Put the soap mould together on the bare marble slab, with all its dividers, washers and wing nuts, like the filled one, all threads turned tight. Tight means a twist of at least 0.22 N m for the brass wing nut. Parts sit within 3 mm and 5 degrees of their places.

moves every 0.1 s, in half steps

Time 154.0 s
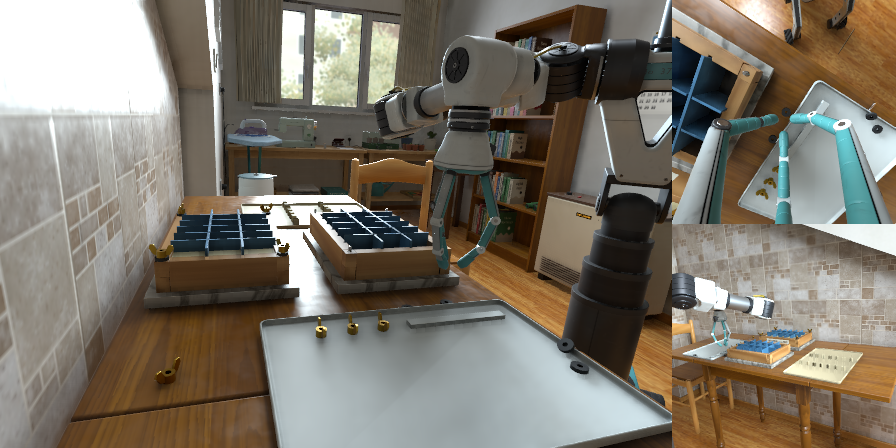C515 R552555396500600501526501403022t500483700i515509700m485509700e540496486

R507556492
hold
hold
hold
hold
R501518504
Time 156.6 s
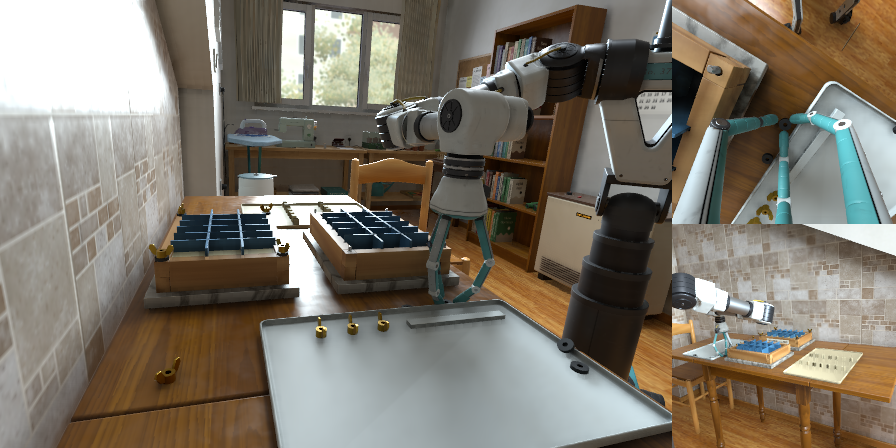C515 R551570396500600500526500403022t500483699i515508699m485508699e542502488

R502498502t500503500i496498500
R502496502t500503500i496498500m504498500
Ri499499500m501499500
Rt500505499i494496498m506496498
Rt500507498i491495496m509495496
hold
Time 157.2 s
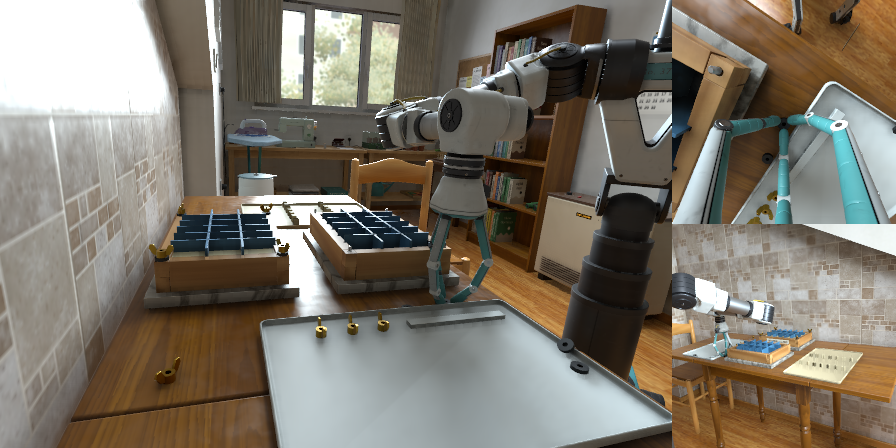C515 R551570396500600500526500403014t500487699i512506699m488507700e542502488

Ri492496497
Rt500503499
R502496500
R502492500
R502482500
R504470501
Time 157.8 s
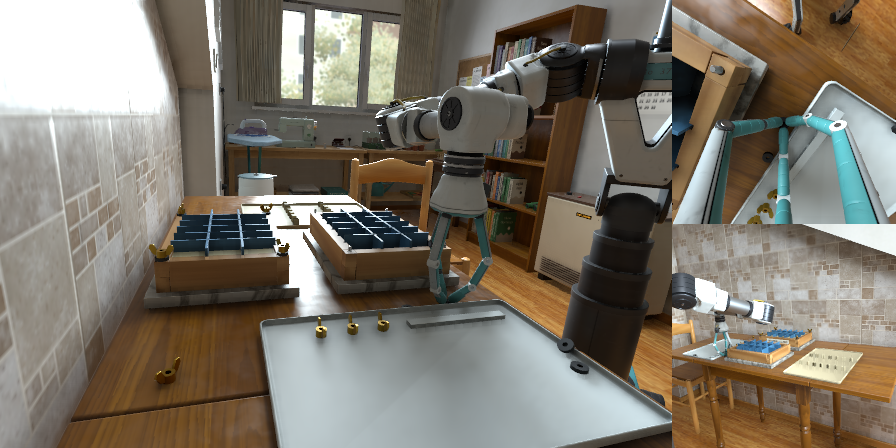C515 R551569396500600500526500403007t500490698i509505698m491505698e542502488

R504444501
R503416504
R503384516
R507368535
R514392577
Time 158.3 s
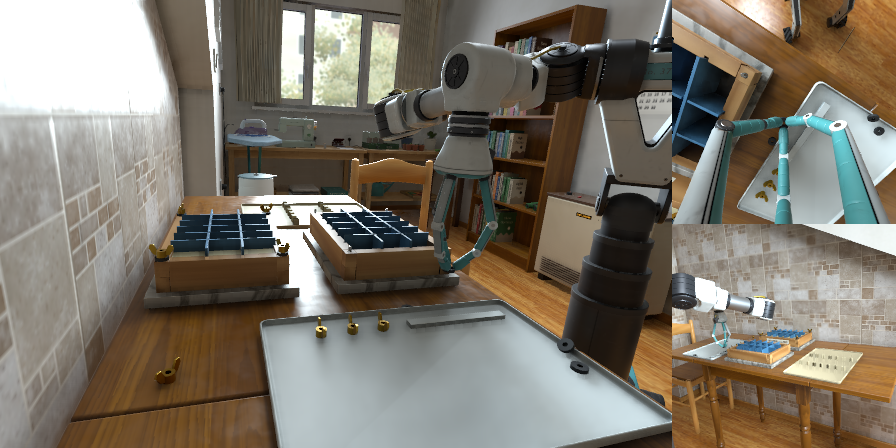C515 R552555397500600500526500403007t500490698i509505698m491505698e540496488

R520432612
R521478620
R520504604
R514514565
R509512531
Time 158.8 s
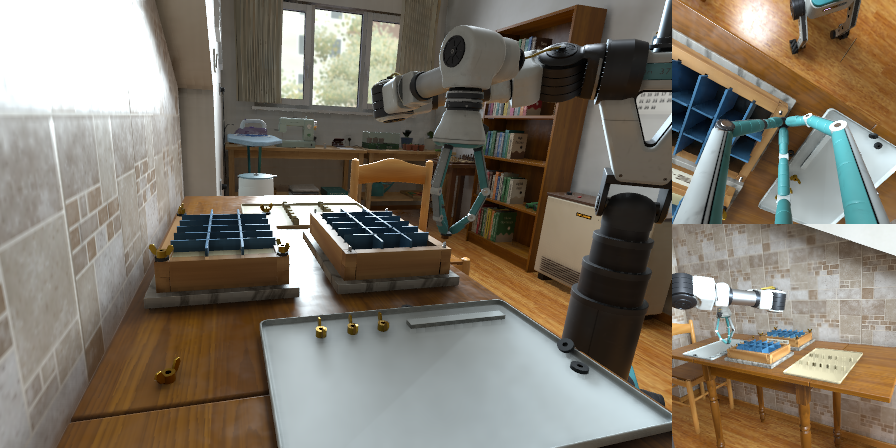C515 R555545417499600500526500403007t500490698i509505698m491505698e540486508

hold
R503502504
hold
hold
hold
hold
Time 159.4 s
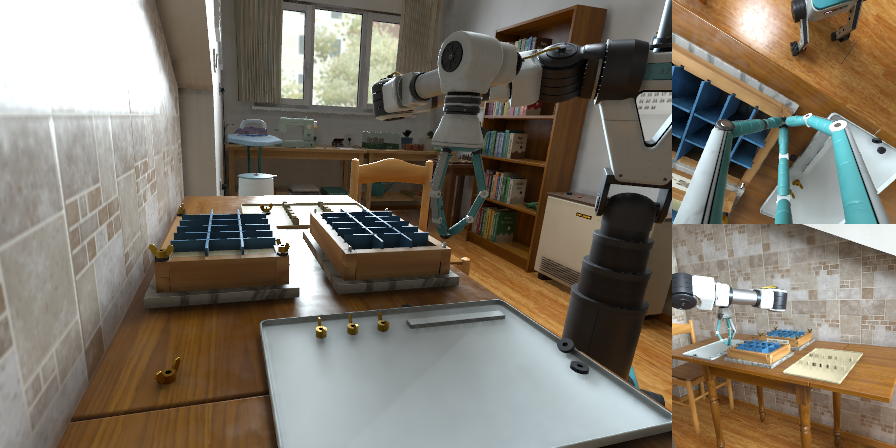C515 R555547420500600500526500403007t500490698i509505698m491505698e540485509

R504504499
R504510499
R504512501
R502510502
R502510502
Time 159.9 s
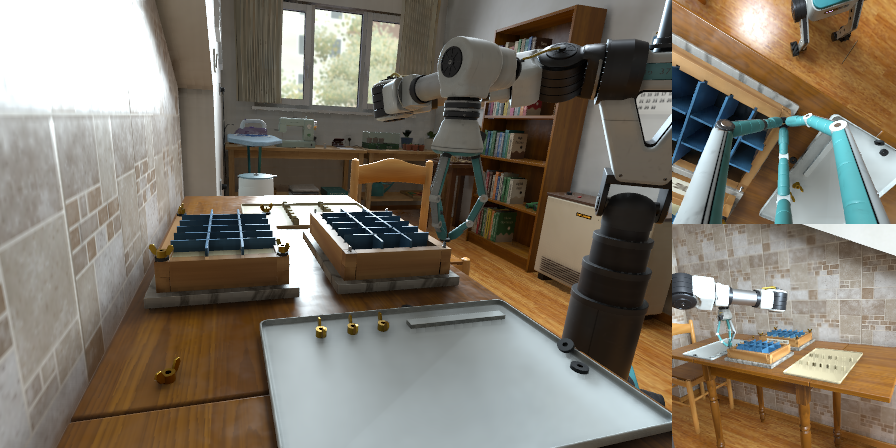C515 R555549420500600500526500403007t500490698i509505698m491505698e540486509

R502510500
hold
hold
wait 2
R504504499t500502500i495498499m505498499
R502508500t500497501i501501500m500501500
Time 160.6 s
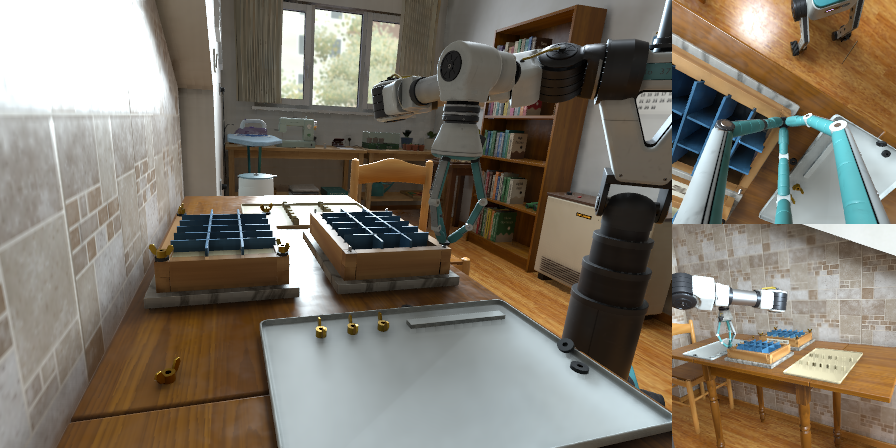C515 R555551420500600500526500403007t500490698i509505698m491505698e540487509

Rt500492501i506504501m494504501
Rt500490501i509505501m492505501
hold
hold
R502488502
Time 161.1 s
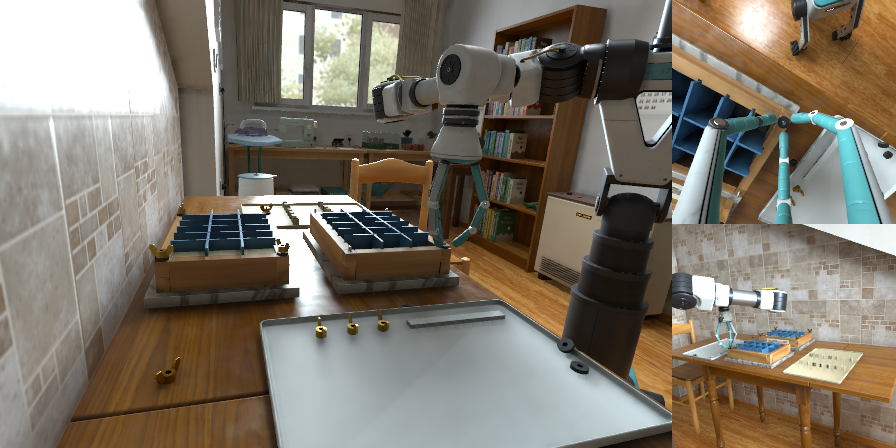C515 R555552419500600500526500403025t500481699i517509699m484509699e540487509

R504478501
R504464499e497480505
R504460499e496480503
R502466500e497482505
Re499494504
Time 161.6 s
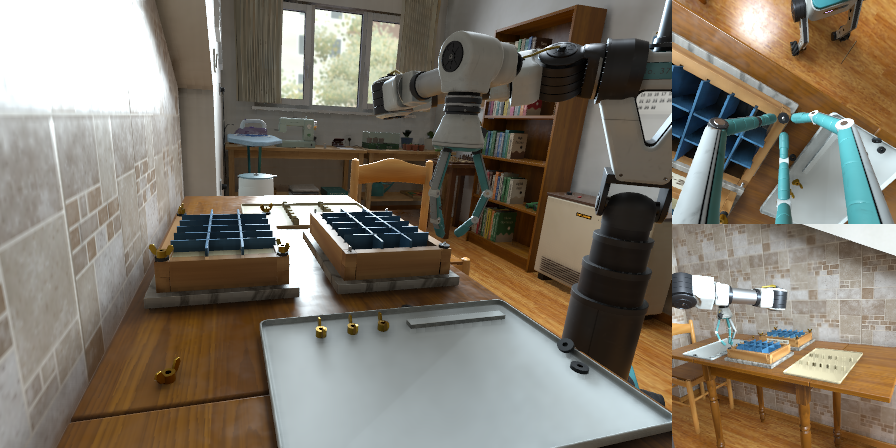C515 R555546419500600500526500403026t500480699i517510699m483510699e540484509

hold
hold
hold
R487494478500510500500t500498500i501501500m498501500
R472492453500524500500
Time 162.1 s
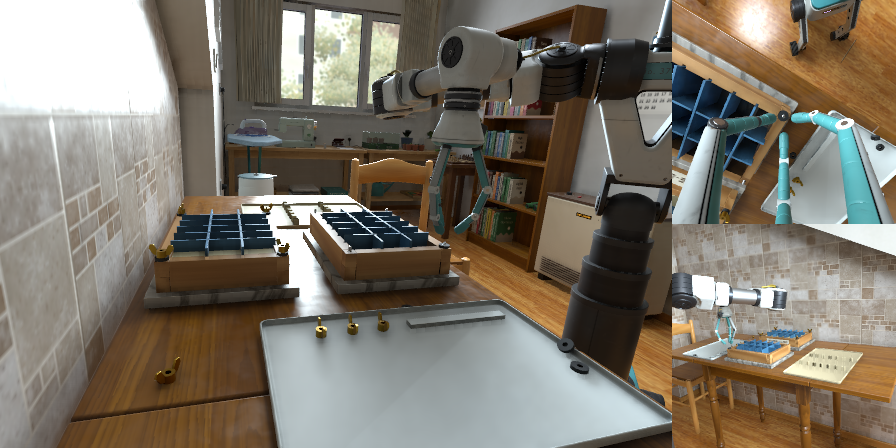C515 R554545418500600500524500403028t500479699i518510699m482510699e540485508

R450492419500548500500t500499500
R433494396500570500500
R422498382500584500500
R421506378500588500500
R433538396498572502500
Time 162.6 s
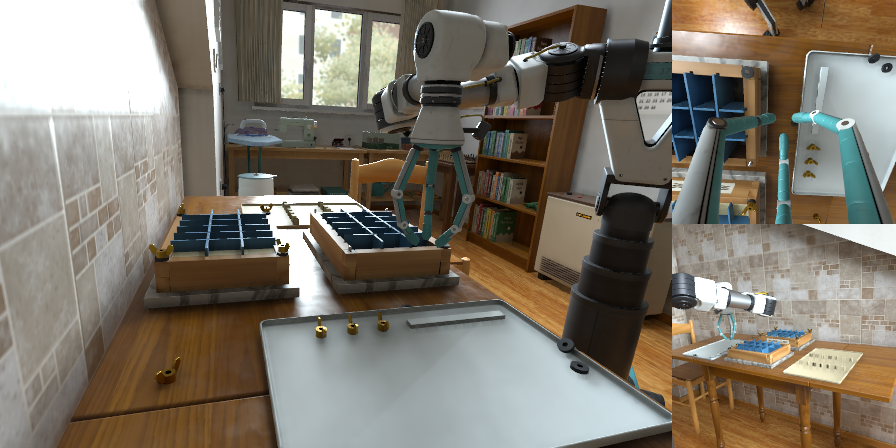C515 R540545397502600500474501403030t500479699i518511699m481511699e539492488

R451570422498552502500
R472588457
R488582482
R497556495
R502526500
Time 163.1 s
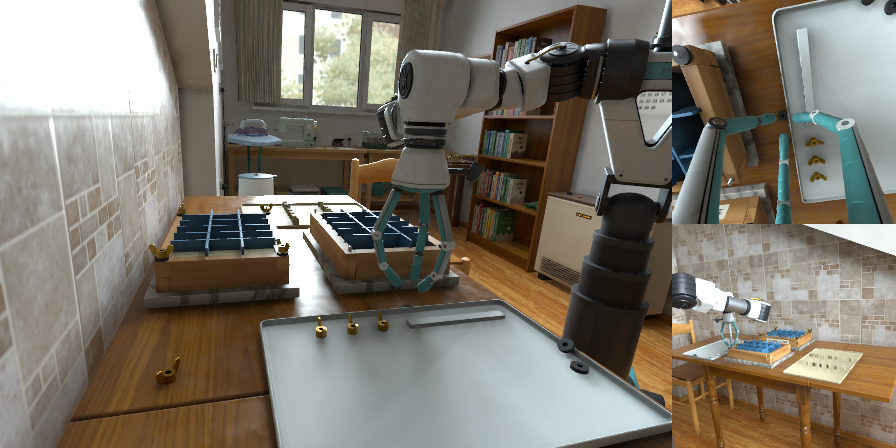C515 R534560389501600500458501409030t500479699i518511699m481511699e542499480

R504508501498500502500
R504500501
hold
hold
R500510500480500510500
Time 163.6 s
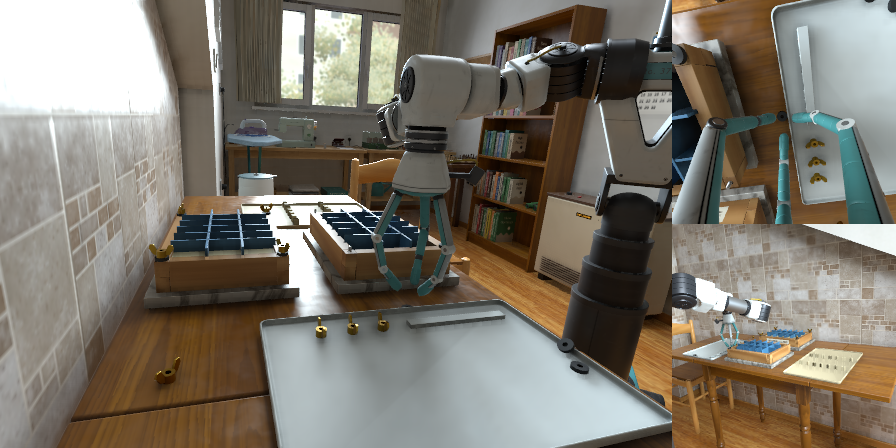C515 R535561389500600499458499409030t500479699i518511699m481511699e542500480

R498520498461502518500e495498593
R496526503450500525500
R498522502454500522500
R502524500468498515500
R504526497
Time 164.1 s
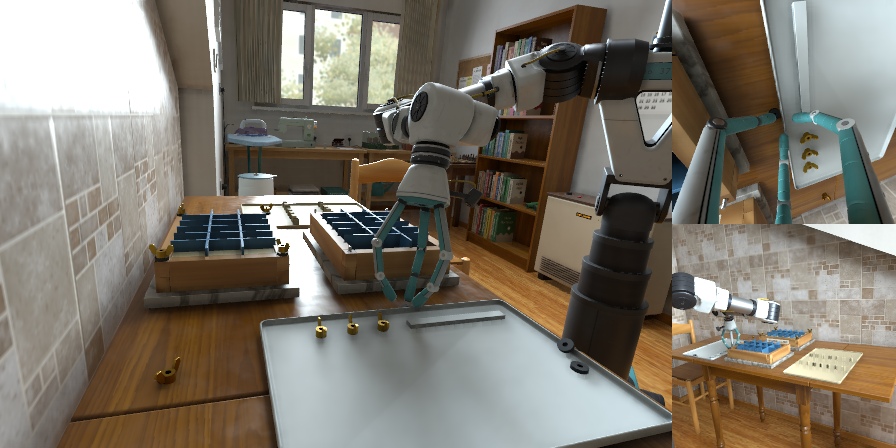C515 R533566387487596474460471413030t500479699i518511699m481511699e542500498

R504520499
hold
R500504510
R497504517t500498501
R495502524t500497501
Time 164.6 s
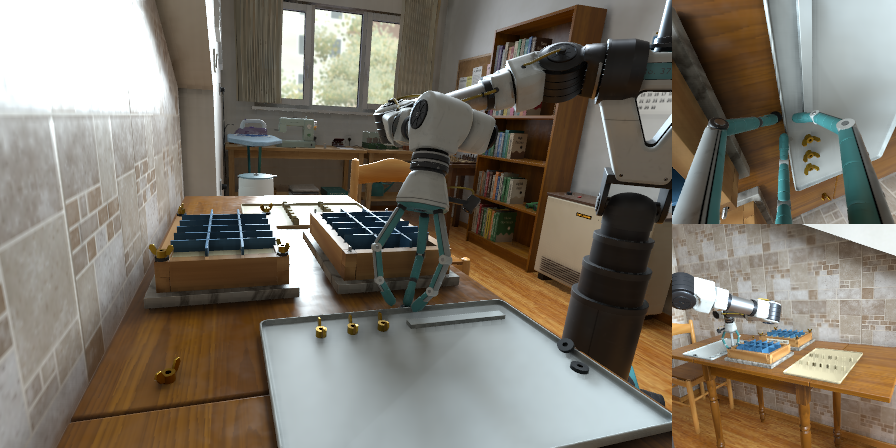C515 R532568388486595471461467414027t500482698i518511699m481511699e542500500

R495502526t500495502
R498502519t500494502
R501500512500500500500t500493502
R501492506t500493502
R501484504504496499500t500493502
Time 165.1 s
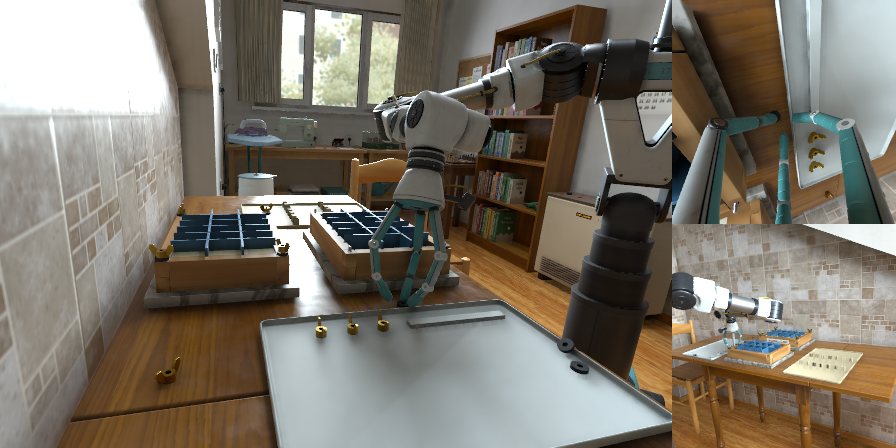C515 R532567390486594470461467414029t500479699i518511699m481511699e542498504

R501480504518476496500t500493502
R503480504532452495500
R505482503540436494500t500502499
R505486503542434493500t500504498
R505488505538442494500t500504499
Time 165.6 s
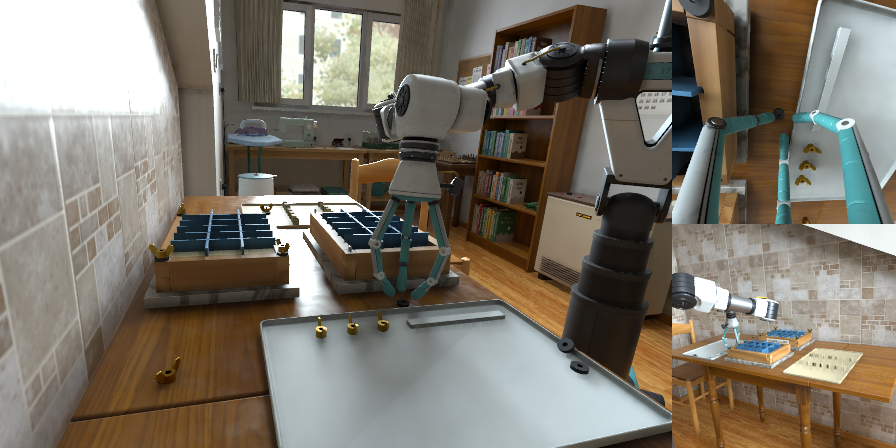C515 R532565392497599488492488401031t500477699i518511699m481511699e541498494

R505490503532452495500
R505492503522470497500
R504494501512484498500
hold
hold
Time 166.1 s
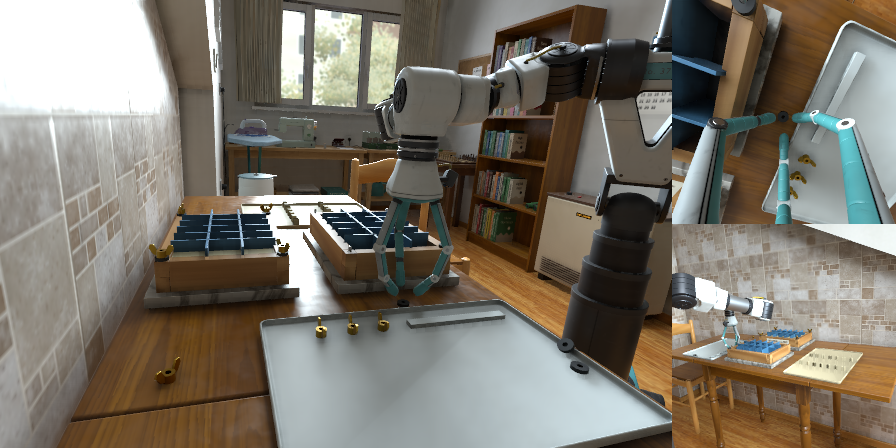C515 R533564393500600500509500400030t500478700i518511699m481511699e541498485

hold
R505508503t500501500i499499500m501499500
R505516505498500502500t500505499i494497499m505497499
R506524507t500501500i499500500m501499500
R503524505
R503524504m498501501
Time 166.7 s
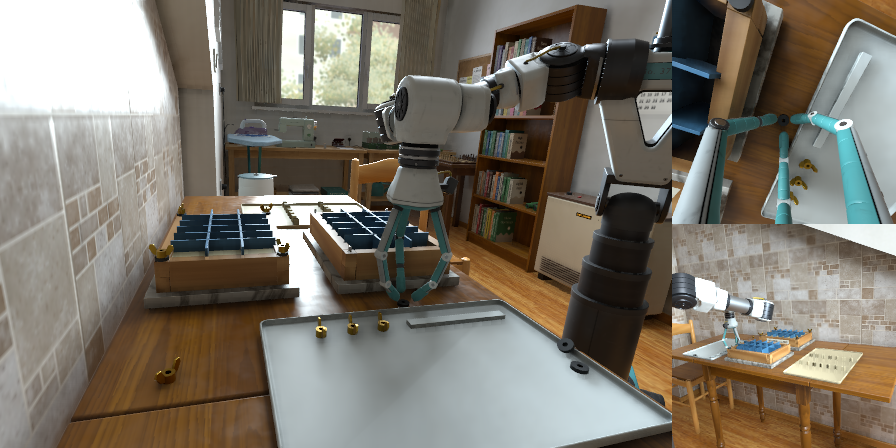C515 R533568394500600500509500400025t500480700i516510699m483509699e541499486

R500520502
R502514500
hold
hold
R504500501t500503500i498499500m503499500
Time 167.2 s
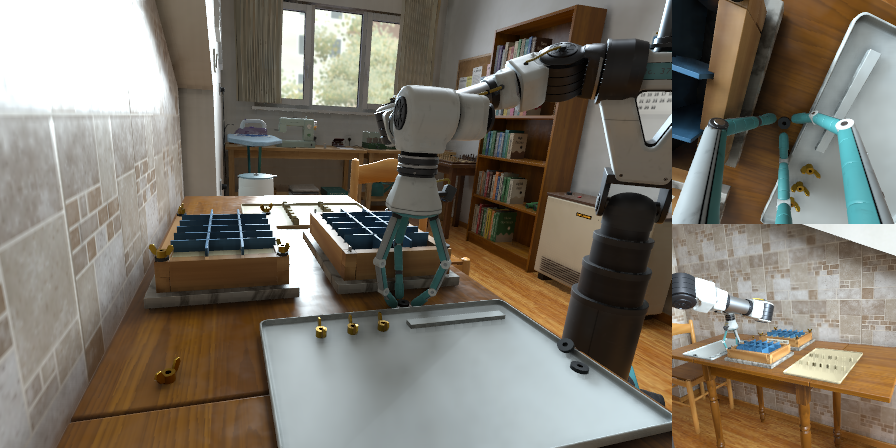C515 R533570394499600500509500400027t500480700i517510699m482510699e542500486

R504498501t500505500i496498500m504498500
Rm504498500
Rt500505500i496497500m504498500
R502498500t500505500i496497500m504498500
Rt500505500m504498500
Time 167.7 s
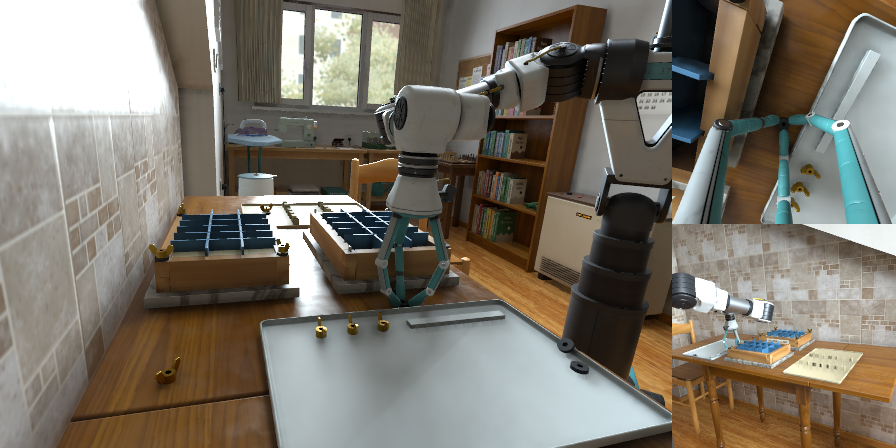C515 R533570394499600500509500400017t500485700i513508699m487508700e542500486

Rt500501500i499499500m501499500
Rt500505498i494496498m506496498
R502496502t500507497i491494496m509494496
R502492502i491495496
R502486502t500507498i491495497m509495497
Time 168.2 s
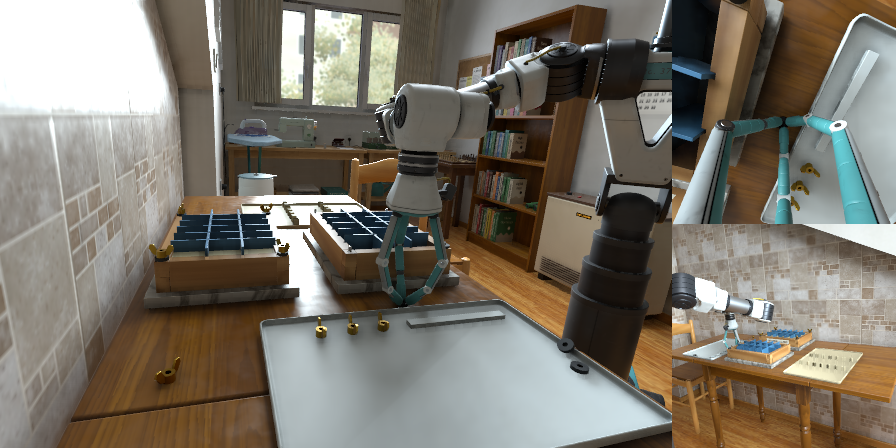C515 R533570394499600500509500400007t500490698i509505698m492505698e542500486

R502480502
R502456500
R504426499
R495392505
R479368515e484448503
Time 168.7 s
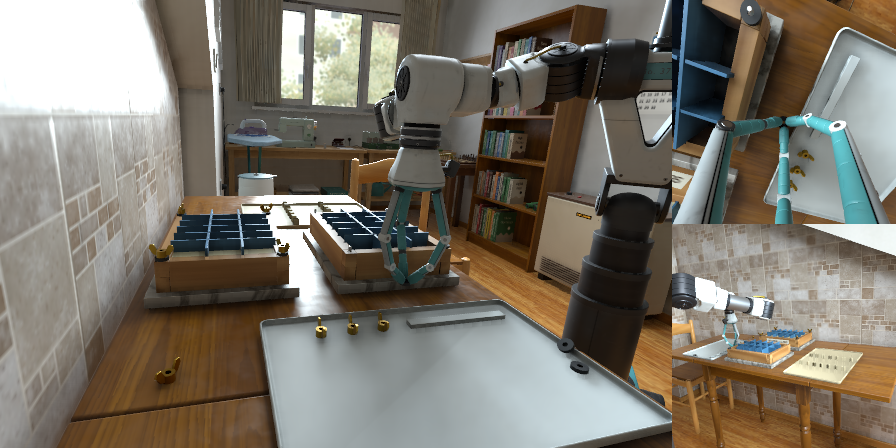C515 R533560394499600499509499400007t500490698i509505699m492505699e541497486

R446376534e484442520
R408412556
R389458566
R395496563
R424512547
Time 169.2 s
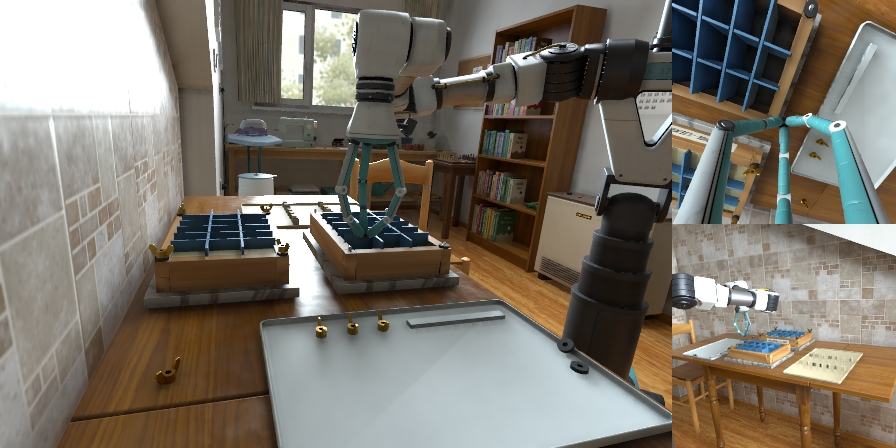C515 R515545405500600500509500400007t500490698i509505699m492505699e538488493

R458514525
R484508512
hold
hold
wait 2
R504504501
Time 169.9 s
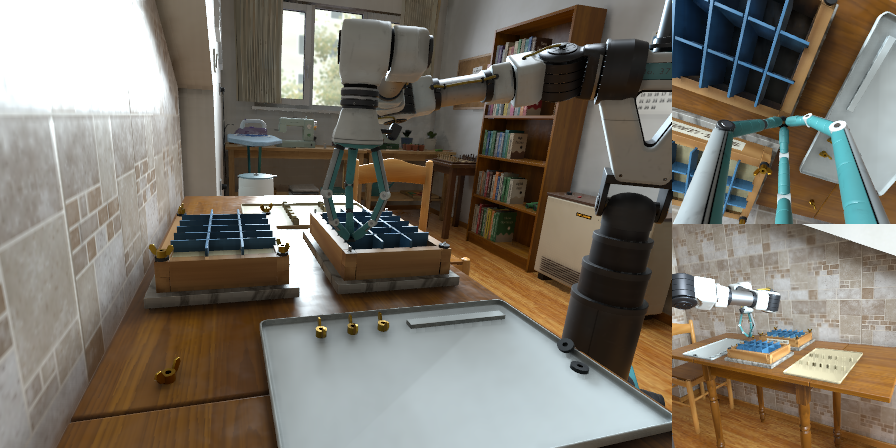C515 R511547407499600500509500400007t500490698i509505699m492505699e538487495

R504510501
R503512504
R502510502
R502508502
R502508502
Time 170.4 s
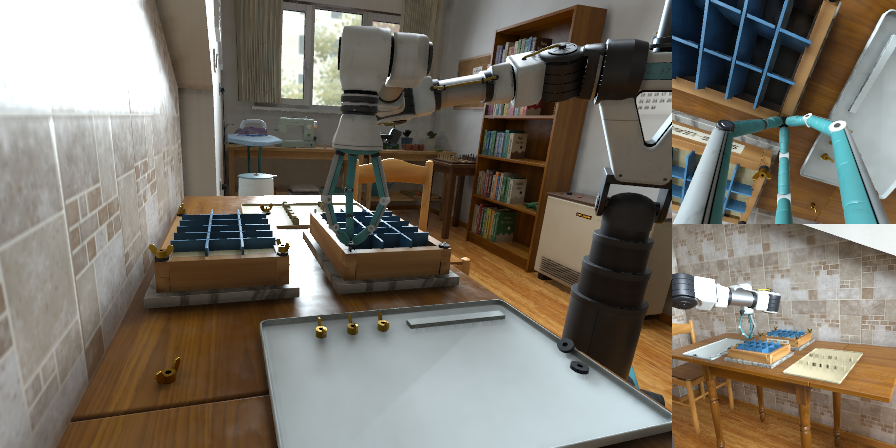C515 R511549408499600500509500400007t500490698i509505699m492505699e539488496

hold
R502502502
hold
hold
R502504502t500503499i495497498m504497498
R504508499t500498500i501500499m499500499
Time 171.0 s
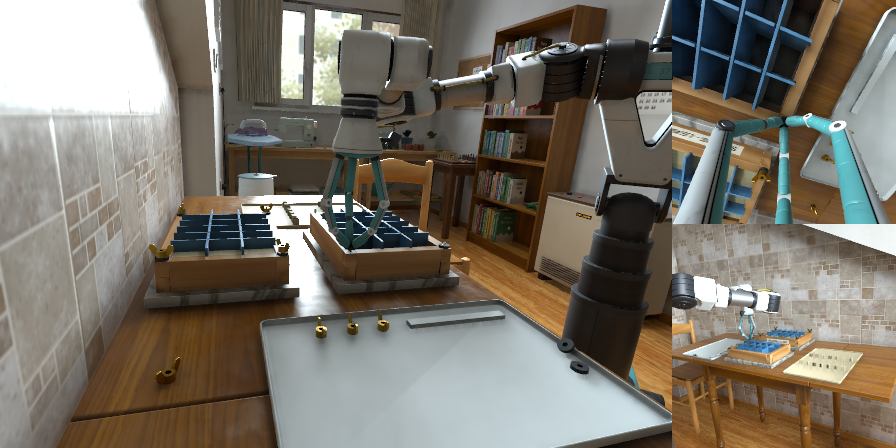C515 R511551408499600500509500400007t500490698i509505699m492505699e539488496

Rt500492501i506504501m493503501
Rt500490501i509505501m491505501
hold
R502496502
R502488502
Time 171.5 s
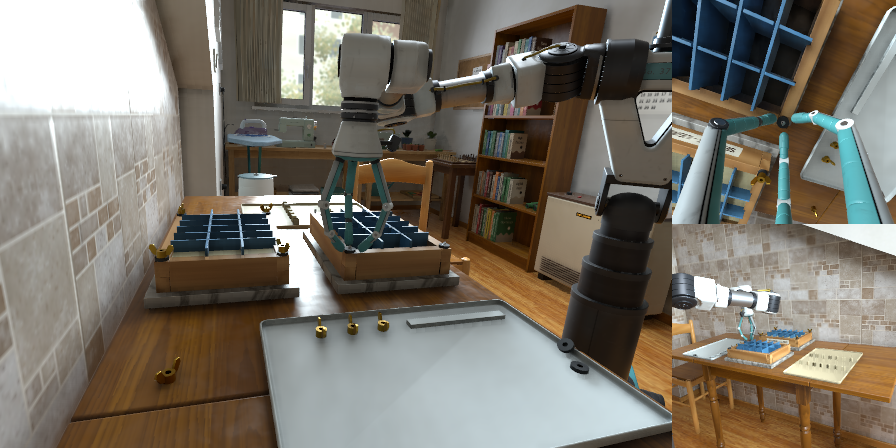C515 R511552407499600500509500400027t500480699i517510699m483510699e539489496

R502478502
R502464502
R502458502
R502466500
R502478500
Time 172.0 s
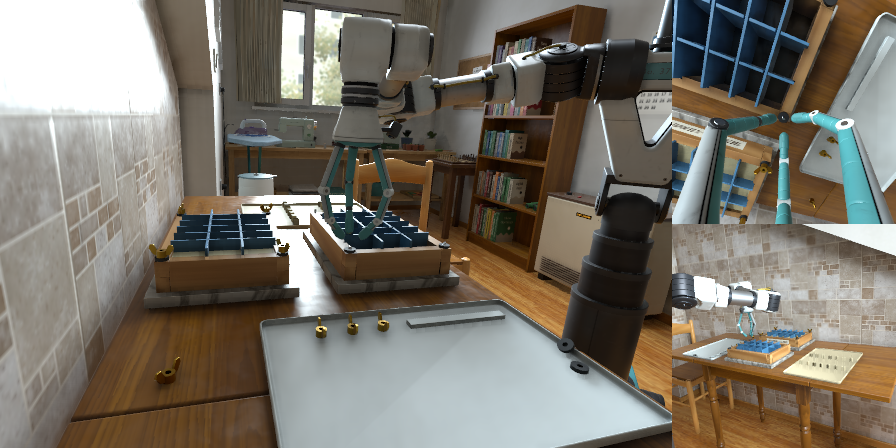C515 R511546407499600499509499400027t500480699i518510699m483510699e538487495

hold
hold
hold
R529494482500502500500t500502500i498499500m502499500
R555492462500506500500t500504499i495497499m505497499
R592492432500510500500t500502500i498499500m502499500
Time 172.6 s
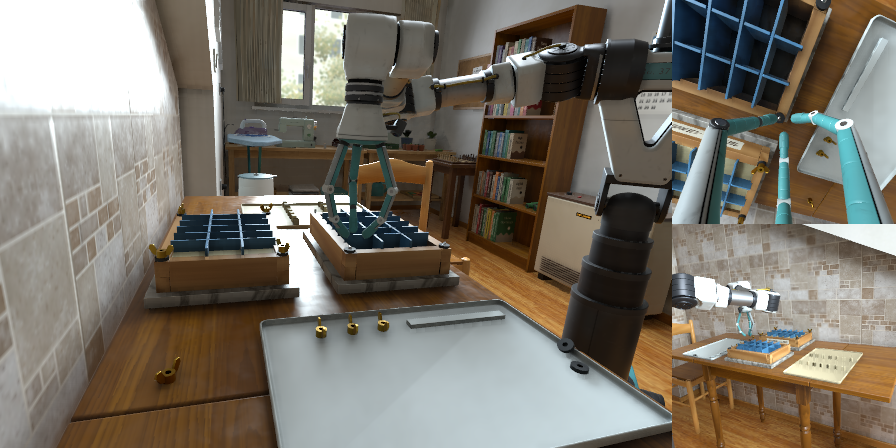C515 R514545405500600500508500400023t500482699i516509699m484509699e538488493

R616492412500514500500t500503499i496498499m504498499e507522425
R634496400500518500500t500499501i501501501m499500501e511526408
R643496394500520500500e513514397
R645498394500522500500e516508392
R645496392500524498500i501500500e518494390
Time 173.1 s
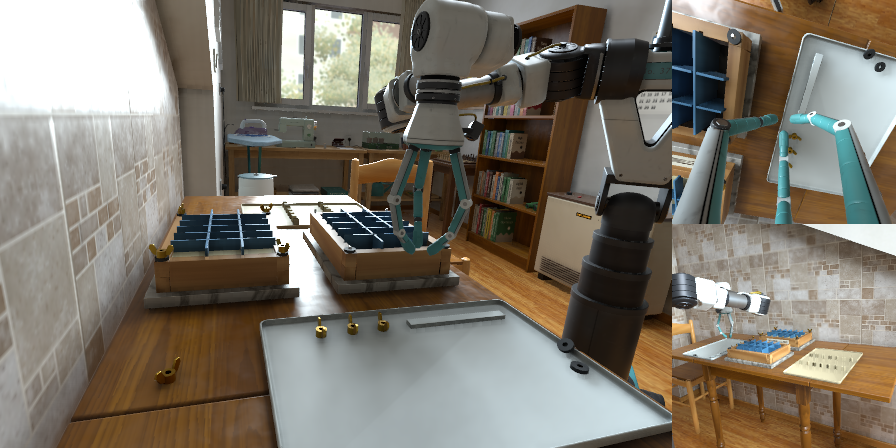C515 R539545386499600500496500400022t500482700i515509700m485508700e540492475

R645496394500524498500e525490386
R645496394500522498500e532490381
R645496394500522500500e538480380
R641502395500520500500e546486380
R627528406500516500500e551504395
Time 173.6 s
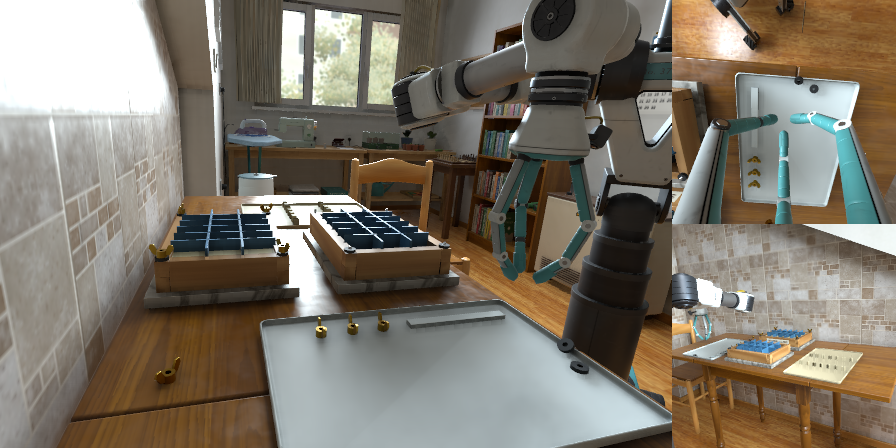C515 R568545363500600501480501402022t500482700i515509700m485508700e547489450

R607558424500512498500e552528419
R570582453e540542455
R536582476498504500500
R513560493
hold
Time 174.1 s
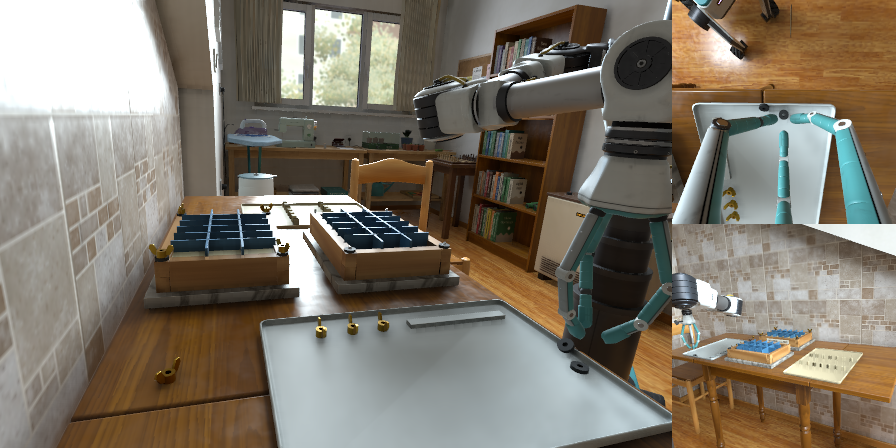C515 R581558353500600501475501403022t500482700i515509700m485508700e554495440

hold
hold
hold
R500520502
R499540504498500500500
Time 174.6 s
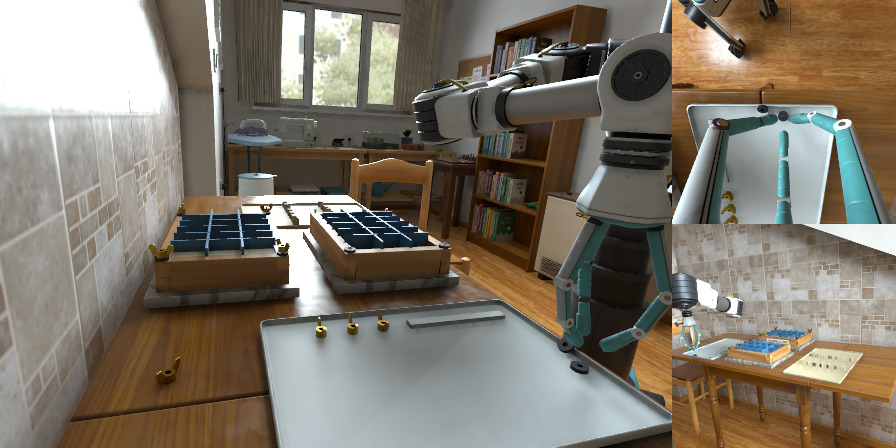C515 R581560353500600500475500403022t500482700i515509700m485508700e554496440

R499548504
R498538502
R502528502
R504522501
R502514502500500500500
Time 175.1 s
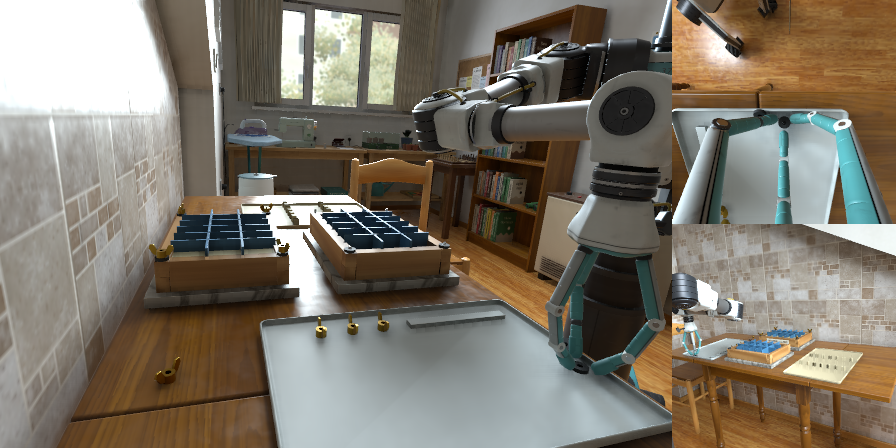C515 R581569353500600500475500403022t500482700i515509700m485508700e555500441

hold
hold
Rm499501500
hold
hold
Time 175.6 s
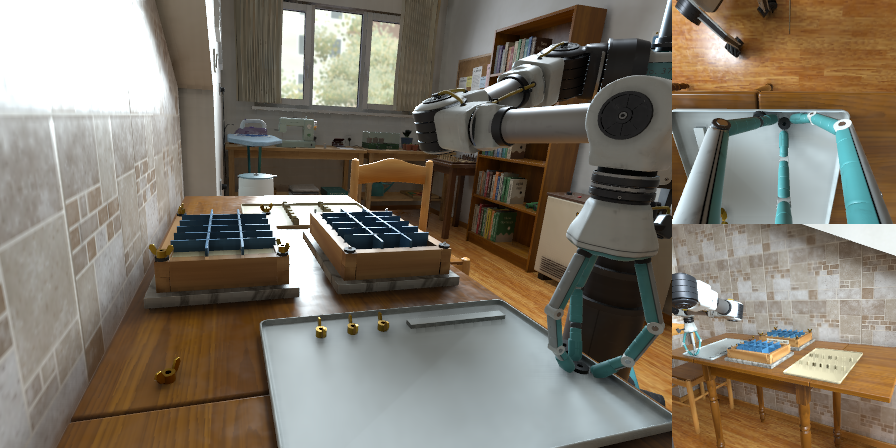C515 R581569353500600500475500403022t500482700i515509700m485508700e555500442

R502500500t500506500i495498500m504498500
R502498500
Ri495498500
Rt500502499i498499499m502499499
R502498502t500506498i493496497m507496497
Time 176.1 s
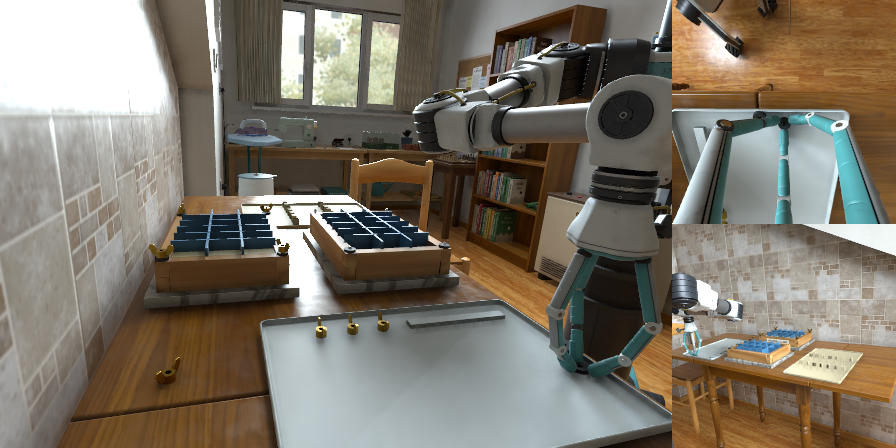C515 R581569353500600500475500403016t500486700i512507700m487507700e555500441

Rt500507497i491494496m509495496
hold
hold
R502496502t500503499
R502492502i494497498
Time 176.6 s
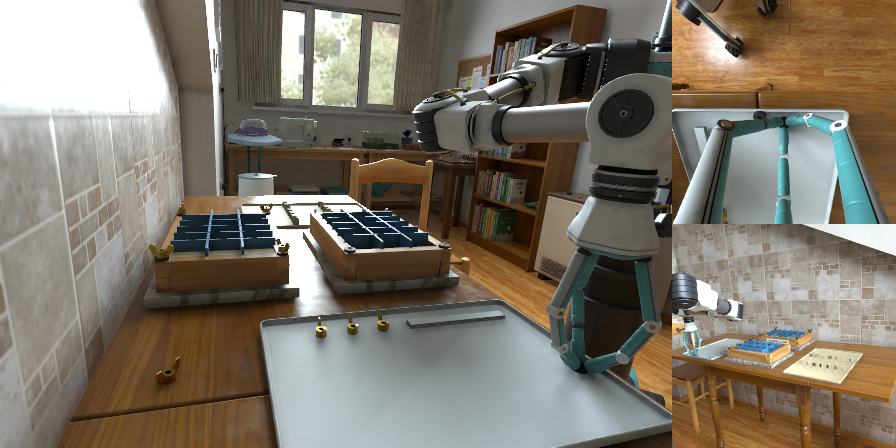C515 R581569353500600500475500403007t500491698i509505698m491505698e555500441

R502484502
R502470500
R502440500
R501412504
R496382521e477446509
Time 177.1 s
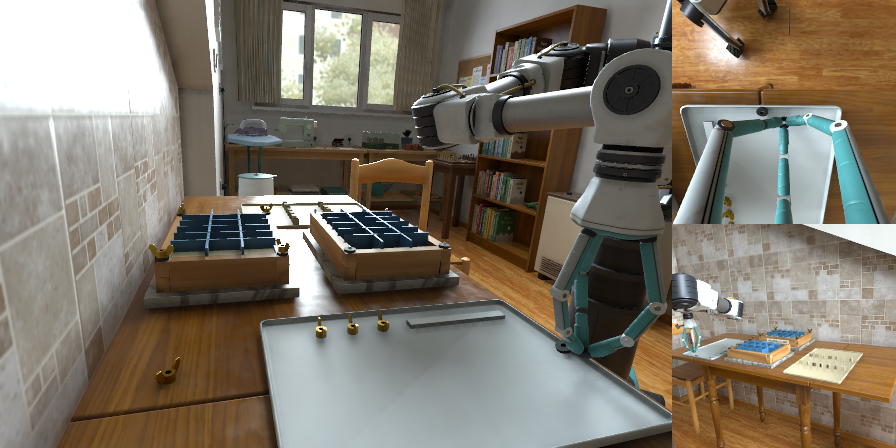C515 R581563353500600500475500403007t500491698i509505698m491505698e554497441

R488374548e465442530
R472398590e448454572
R459440627
R449476654
R447492665
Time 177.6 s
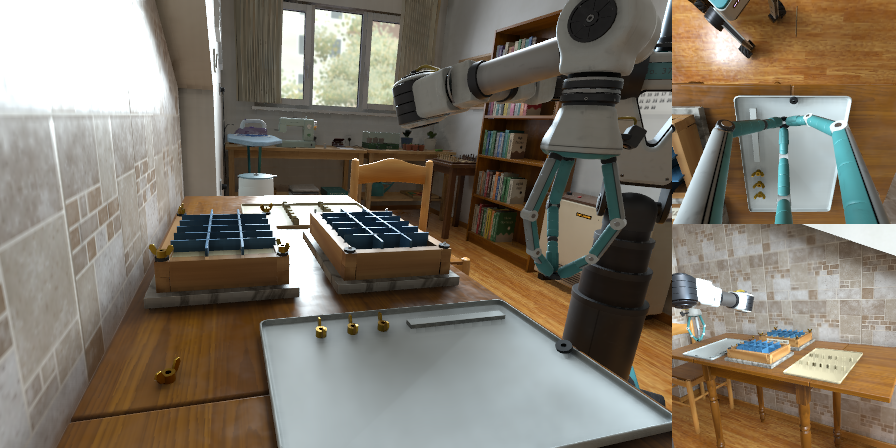C515 R575544371500600499475499403007t500491698i509505698m491505698e544489456

R446496669
R448498668
R448498668
R447498666
R448498668
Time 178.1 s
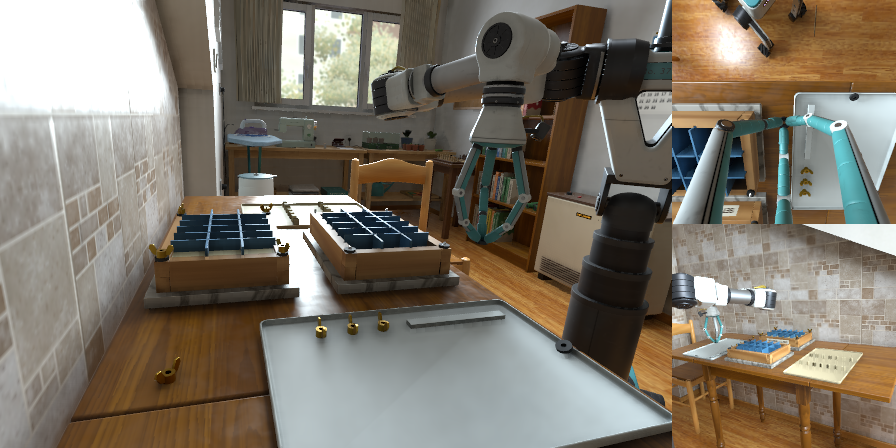C515 R564544405500600499475499403007t500491698i509505698m491505698e538484493

R447498666
R448498668
R447496666
R447496666
R447496666e590400667
